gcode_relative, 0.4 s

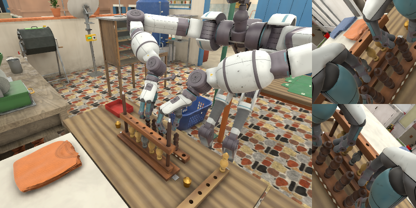R 690 -168 120, 9 -4 -100, 94 35 7, 28, tips 22 34 153, 33 82 155, 9 83 154. L 707 -18 119, 8 3 -100, -85 52 -6, 28, tips 21 -33 153, 34 -80 155, 9 -82 155. Base. Camera 1247 396 623, -65 -59 -49, -67 74 0

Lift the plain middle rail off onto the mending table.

T1 G91 G1 X28.1 Y2.5 Z53.7 A1.7 B1.8 C-4.2 S52.4
T1 M100 (thumb) 0.0 -8.9 0.0
T1 M100 (index) 0.0 9.2 0.0
T1 M100 (middle) 0.0 8.8 0.0
T2 G91 G1 X32.0 Y5.7 Z60.9 A-1.7 B2.2 C5.1 S53.3
T2 M100 (thumb) -0.3 8.9 0.0
T2 M100 (index) -0.5 -8.9 -0.2
T2 M100 (middle) 0.0 -9.1 -0.2
